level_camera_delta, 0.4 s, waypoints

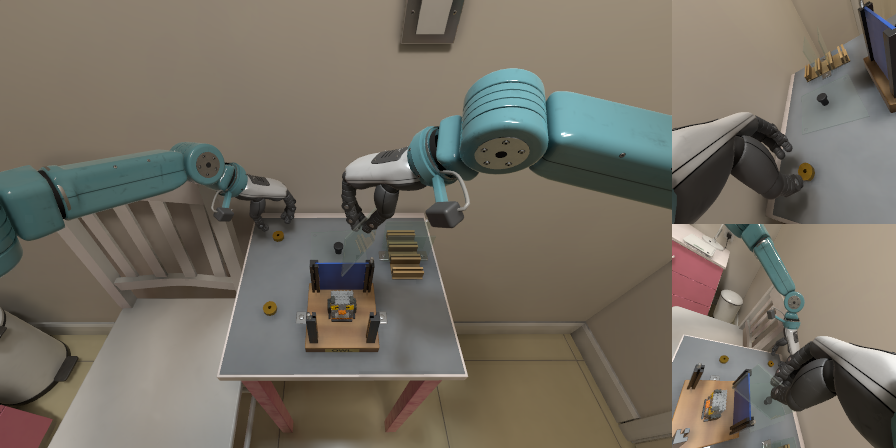R 39 327 298, -8 100 0, -79 -6 61, 0, tips 15 39 124, 24 52 125, 6 52 125. L -135 498 456, 0 100 0, -82 0 -58, 35, tips 15 -22 124, 24 -72 125, 7 -71 125. Base. Head 0 48. Camera 556, 0 74 67, 100 0 0

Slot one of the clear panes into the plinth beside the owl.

R430504470498436505500t502518492i498491496m499492496 L500500500500501500499t500500500i500501500m500500500 B500499500 E501500
